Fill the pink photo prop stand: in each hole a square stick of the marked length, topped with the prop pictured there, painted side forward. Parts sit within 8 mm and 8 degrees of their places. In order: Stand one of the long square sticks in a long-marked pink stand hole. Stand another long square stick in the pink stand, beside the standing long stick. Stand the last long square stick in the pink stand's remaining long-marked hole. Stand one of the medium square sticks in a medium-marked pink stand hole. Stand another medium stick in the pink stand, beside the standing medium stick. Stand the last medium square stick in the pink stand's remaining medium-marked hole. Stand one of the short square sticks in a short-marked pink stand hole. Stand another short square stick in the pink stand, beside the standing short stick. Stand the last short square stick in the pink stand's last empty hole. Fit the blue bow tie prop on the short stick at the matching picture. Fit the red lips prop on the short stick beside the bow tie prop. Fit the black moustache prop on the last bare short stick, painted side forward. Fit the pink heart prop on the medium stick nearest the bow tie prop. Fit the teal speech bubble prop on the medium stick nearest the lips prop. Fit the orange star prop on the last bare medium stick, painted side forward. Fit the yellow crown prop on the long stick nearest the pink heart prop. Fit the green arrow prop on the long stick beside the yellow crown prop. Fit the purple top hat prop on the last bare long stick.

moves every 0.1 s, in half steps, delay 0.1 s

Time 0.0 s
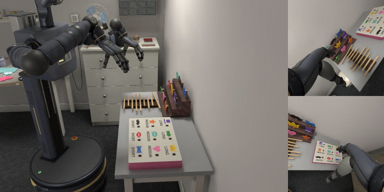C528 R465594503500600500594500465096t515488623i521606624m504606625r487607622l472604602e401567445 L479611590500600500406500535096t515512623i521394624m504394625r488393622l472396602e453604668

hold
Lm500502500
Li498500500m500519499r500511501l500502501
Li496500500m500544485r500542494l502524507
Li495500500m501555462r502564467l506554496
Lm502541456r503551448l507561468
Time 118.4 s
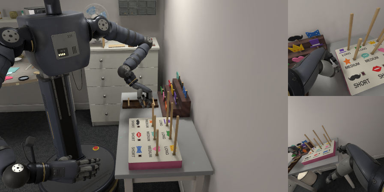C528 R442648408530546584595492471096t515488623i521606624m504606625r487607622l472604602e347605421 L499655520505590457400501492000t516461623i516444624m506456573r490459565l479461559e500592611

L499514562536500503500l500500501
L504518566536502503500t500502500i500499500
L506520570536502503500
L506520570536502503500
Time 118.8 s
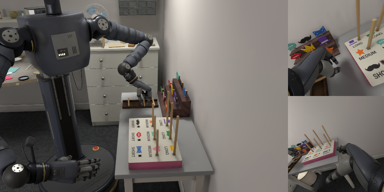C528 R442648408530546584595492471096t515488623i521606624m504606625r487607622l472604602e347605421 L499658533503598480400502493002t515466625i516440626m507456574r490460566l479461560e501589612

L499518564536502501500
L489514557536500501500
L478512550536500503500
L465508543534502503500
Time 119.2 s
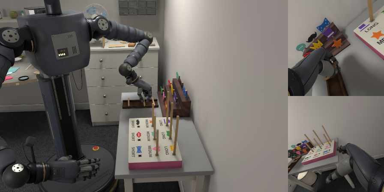C528 R442648408530546584595492471096t515488623i521606624m504606625r487607622l472604602e347605421 L499662548501600508400502495002t515466624i516441625m507456574r490460566l479461560e501587614

L465504533528502502500
L473502518520500502500
L481502508512500501500
L484500505508500501500
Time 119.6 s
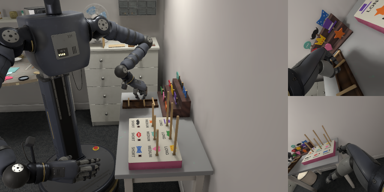C528 R442648408530546584595492471096t515488623i521606624m504606625r487607622l472604602e347605421 L492663556500596528400501496002t515466624i516441625m507456574r490460566l479461560e500593611

L484500505508500501500
L480500504508500501500e508510477
L474504498508502503500e530494453
L480502500508502501500e548472432
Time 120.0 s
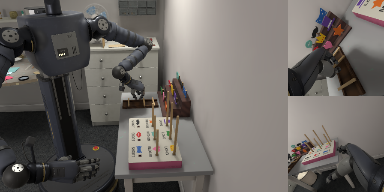C528 R442648409530546584595492471096t515488623i521606624m504606625r487607622l472604602e347605421 L488663558499594534400500496002t515466624i516441625m507456574r490460566l479461560e500596608

L483500507512500499500e555462415
L475498514516498501500e551460393
L469496515518500500500e540468384
L467498513520500500500e525484390
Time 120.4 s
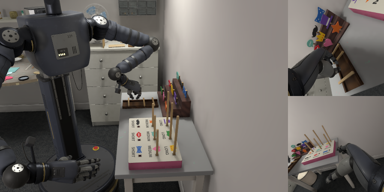C528 R442648408530546584595492471096t515488623i521606624m504606625r487607622l472604602e347604421 L482663560499590544400500497002t515466624i516441625m507456574r490460566l479461560e513587583

L463506513520500502500e508504405
L461514511520500502500e497518418
L471520509514500503500e491522445
L486522503506500501500e492518475
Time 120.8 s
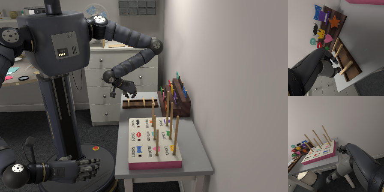C528 R442648408530546584595492471096t515488623i521606624m504606625r487607622l472604602e347604421 L475664562499584555400501497002t515466624i516441625m507456574r490460566l479461560e514589568

L496516502
L498508500
hold
hold
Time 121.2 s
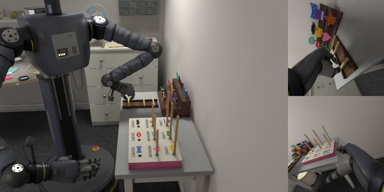C528 R442648408530546584595492471096t515488623i521606624m504606625r487607622l472604602e347604421 L473667563498582557400500497002t515466624i516441625m507456574r490460566l479461560e513591564

hold
L500504500500498500500
L502512500500494500500
L502518500500494500500
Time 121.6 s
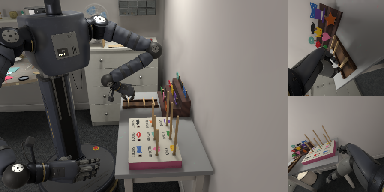C528 R442648408530546584595492471096t515488623i521606624m504606625r487607622l472604602e347604421 L473668563498582557400500496002t515466624i516441625m507456574r490460566l479461560e512592565

L500522500500494500500
L500522500
L500516500
L500508500
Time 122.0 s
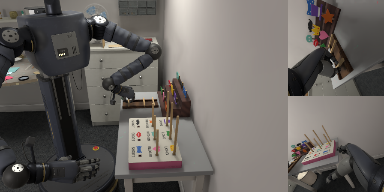C528 R442648408530546584595492471096t515488623i521606624m504606625r487607622l472604602e347605421 L474672563496582557400500492002t515466624i516441625m507456574r490460566l479461560e512594565

hold
hold
Lt500496500i500504500
Lt500495500
Li501505500
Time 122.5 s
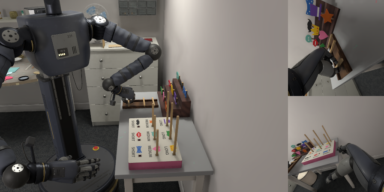C528 R442648408530546584595492471096t515488623i521606624m504606625r487607622l472604602e347605421 L474673563496582557400500492000t515464624i516442626m507456574r490460566l479461560e511594565

Lt500498499i500502499
Lt501494498i501507498m500500498r500500498l500500499
Lt501490496i502510496m500500497r500500497l500500497
Lt501489496i502511496m500500497l501500497
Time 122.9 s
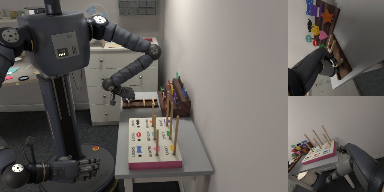C528 R442648408530546584595492471096t515488623i521606624m504606625r487607622l472604602e347605421 L474673563496582557400500492000t515463624i516444626m507456573r490460565l479461559e511594565

Lt501489496i502511496m500500497r500500497
Lm500500497r500500497l501499498
Lm500500497l500500498
Lm500500497r500500497l500500498
L500498500m500500497r500500497l500500498
